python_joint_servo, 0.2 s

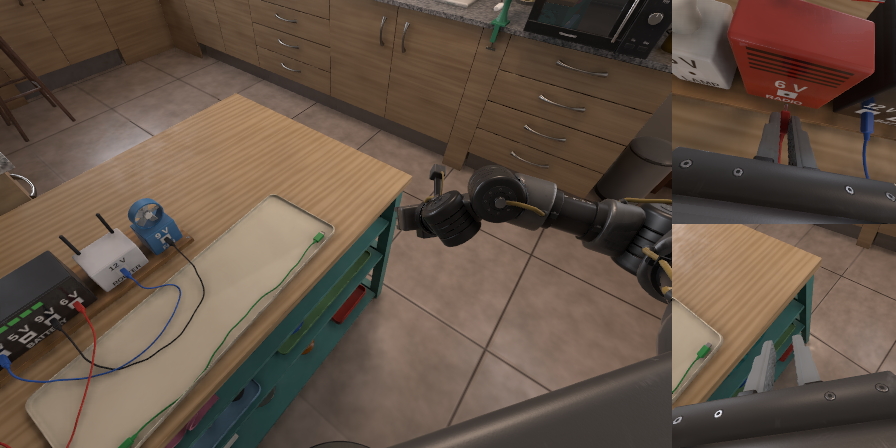R joints 46 52 -61 115 -52 -61 -58, 572 -319 143, 70 -6 -71, -9 -100 0, 22. L joints -21 47 19 106 -40 -54 -92, 410 615 62, 51 37 -78, 60 -80 0, 11. Torso joints 820. Camera 125 -20 712, 62 -17 -77, -27 -96 0
right.servo_j([0.810, 0.901, -1.068, 2.010, -0.915, -1.069, -1.019])
right.gripper.move(0.022)
left.servo_j([-0.358, 0.820, 0.330, 1.856, -0.701, -0.941, -1.612])
left.gripper.move(0.011)
torso.move(0.820)

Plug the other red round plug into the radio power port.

right.servo_j([0.809, 0.901, -1.068, 2.010, -0.913, -1.069, -1.020])
left.servo_j([-0.355, 0.823, 0.324, 1.853, -0.696, -0.945, -1.609])
left.gripper.move(0.000)
